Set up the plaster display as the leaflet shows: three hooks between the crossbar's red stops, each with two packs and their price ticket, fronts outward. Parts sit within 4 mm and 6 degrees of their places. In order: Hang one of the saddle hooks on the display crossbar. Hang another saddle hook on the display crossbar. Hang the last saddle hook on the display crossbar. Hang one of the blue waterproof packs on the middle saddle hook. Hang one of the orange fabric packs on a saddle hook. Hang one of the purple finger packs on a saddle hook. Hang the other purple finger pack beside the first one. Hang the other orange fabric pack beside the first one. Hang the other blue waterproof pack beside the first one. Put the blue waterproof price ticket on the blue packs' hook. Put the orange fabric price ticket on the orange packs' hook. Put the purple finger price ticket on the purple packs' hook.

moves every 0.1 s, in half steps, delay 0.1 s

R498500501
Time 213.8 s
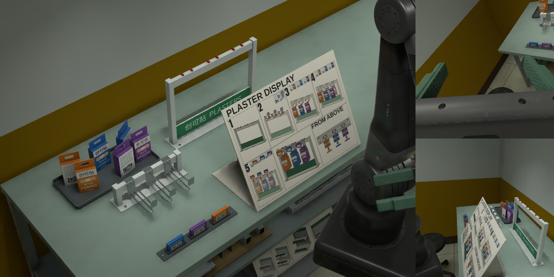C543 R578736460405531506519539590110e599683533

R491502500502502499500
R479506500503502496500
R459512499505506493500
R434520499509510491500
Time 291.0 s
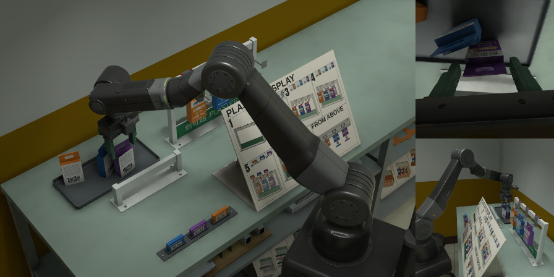C543 R438823586500600500565500576070e511725545

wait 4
R503498501500500500504
hold
R504498503
hold
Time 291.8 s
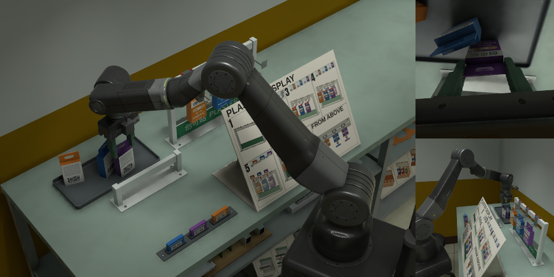C543 R438823586500600500565500576054e511725545

hold
hold
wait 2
R503486501
R503470501
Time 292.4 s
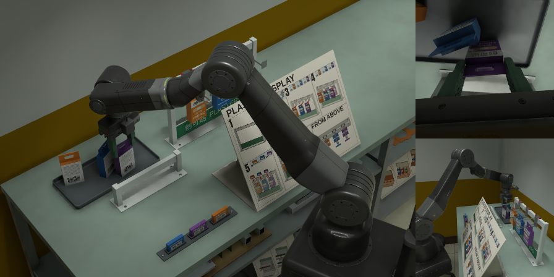C543 R438823586500600500565500576054e511725545

R505444502
R510422502500504500500
R516396505500522500500
R522384507500540500500
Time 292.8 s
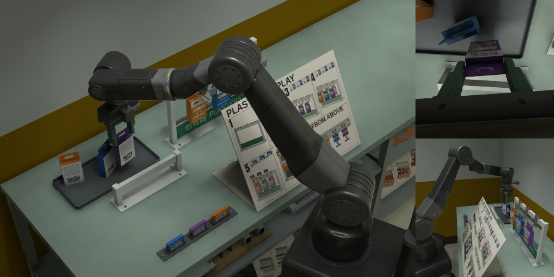C543 R439810587500600500567500574054e515721544

R524388507500558500500
R524400507500572500500
R529416507499578498500
R536428508497580499500
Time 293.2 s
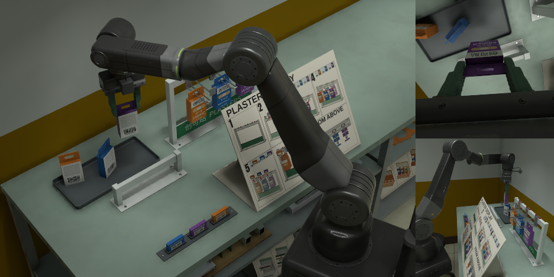C543 R444787588500600500593500536054e523714542

R543438509500580500500
R550444512500578500500
R556450511500578500500
R561456513500580500500
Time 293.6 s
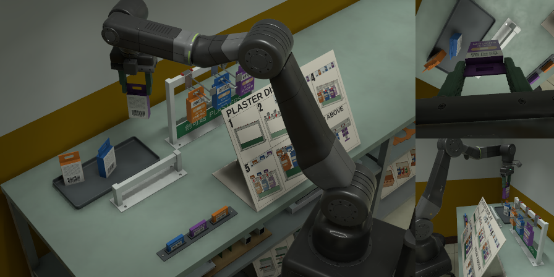C543 R453774591500600500597500477054e531709542

R564458513499580498500
R567462514499578498500
R571466514500578500500
R576468514500578500500
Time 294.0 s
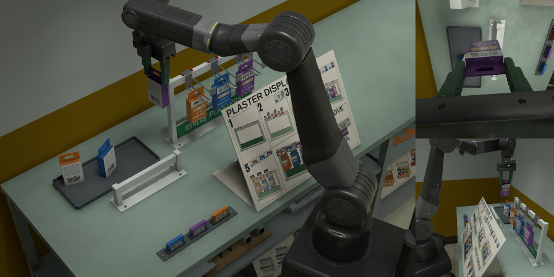C543 R469765594499600500562500422054e545702540

R576470516499580498500
R577474518499580498500
R580478518500578500500
R584478517500578500500
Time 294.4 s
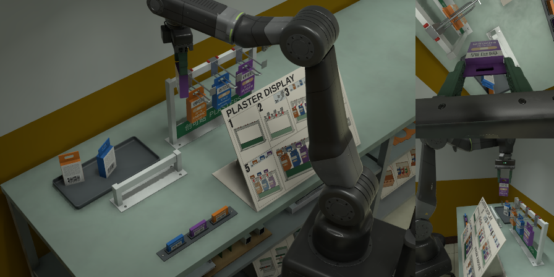C543 R484760598499600499515499401054e553699538

R582482517499580498500
R580486518499580498500
R581490520502578499500
R587496524502576499500
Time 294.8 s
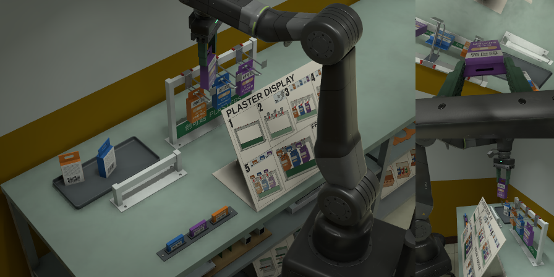C543 R501757602499600499457499410054e564696535

R599508533499564498500
R609522542499546498500
R602544547500524500500
R587566549502508499500
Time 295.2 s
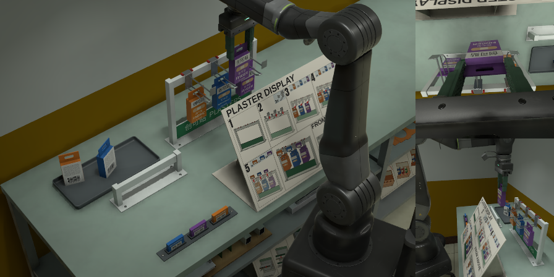C543 R522760610499600499423499436054e572694533

R569588552
R551604552
R537612553
R532610551
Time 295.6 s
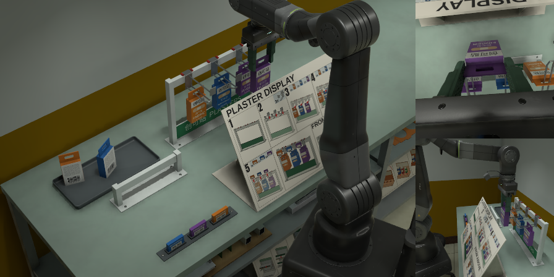C543 R536780621499600499422499437054e572695538

R524592544
R516570534
R506544524
R500522513
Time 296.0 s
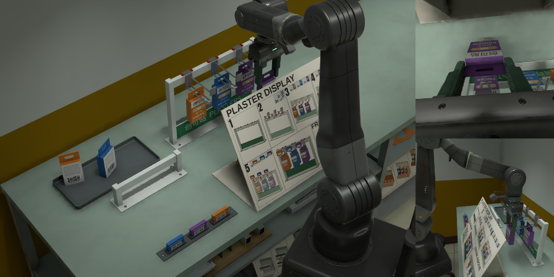C543 R541798630500600500422499437054e567698550

R498506505
hold
hold
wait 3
R497498495
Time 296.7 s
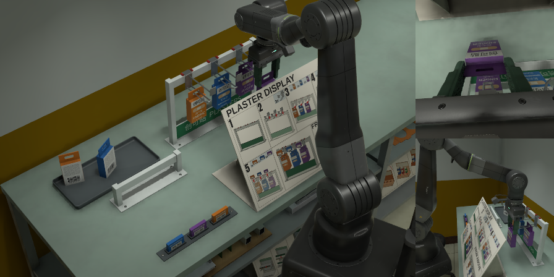C543 R541799632500600500423500437054e566699553

hold
hold
hold
R494500506
R487500514
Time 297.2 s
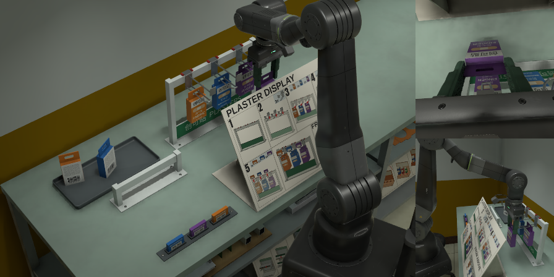C543 R540799631500600500423500437054e565700553

R483500518
R480498522500502500500
R482502521
R483506518
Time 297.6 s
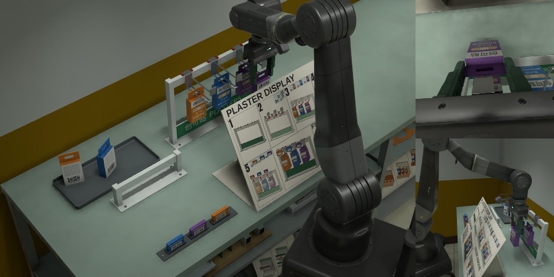C543 R537800635500600500422500437054e563701556

R484504520
R482502521
R485502519
R489504513
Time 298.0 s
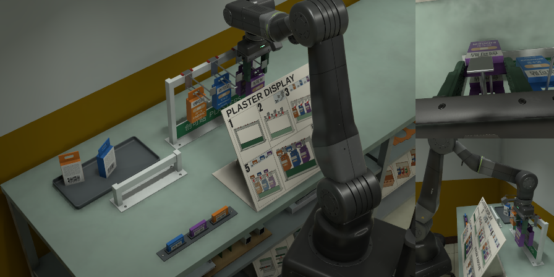C543 R533801640500600500422500437054e560703561

hold
hold
R501498497
hold
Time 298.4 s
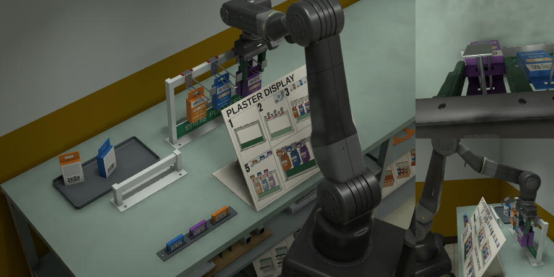C543 R531801642500600500422500437054e559704563

R501500497500500500515
hold
R501498497
hold
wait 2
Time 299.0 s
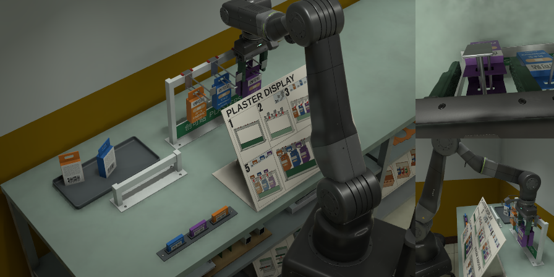C543 R531802642500600500422500437069e559705563

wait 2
R501486497
R501472497
R501454497
R498442496
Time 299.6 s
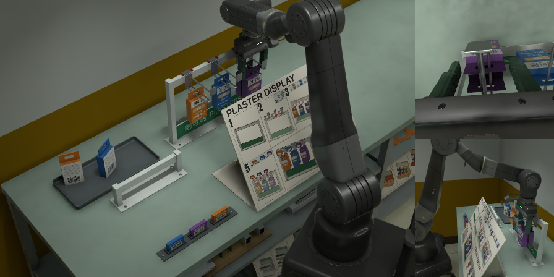C543 R531799642500600500422500437069e559704562

R484440491
R466444482500496500500
R437448470500486500500
R414452458500474500500
